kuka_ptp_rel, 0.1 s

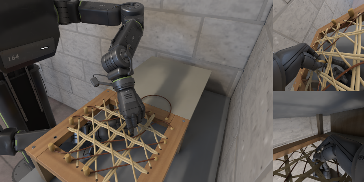R joints 14 12 -49 85 -113 -38 0, 554 -26 868, 74 -28 61, 51 82 -24, 0, tips 12 30 104, 13 48 106, 6 37 53, -9 36 47, -18 35 43. L joints 91 25 -104 99 51 -47 50, 559 -22 898, 15 2 -99, -74 66 -10, 2, tips 13 -30 105, 13 -50 106, 6 -38 53, -8 -34 48, -18 -34 44. Torso joints 677. Base. Camera 731 -315 1261, -39 73 -56, 87 49 3

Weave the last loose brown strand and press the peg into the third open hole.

R: GRIP(4.7)
R: SET_thumb({thumb_x 0.0, thumb_y -2.2, thumb_z 0.0})
R: SET_index({index_x -0.4, index_y 3.1, index_z 0.0})
L: GRIP(0.2)
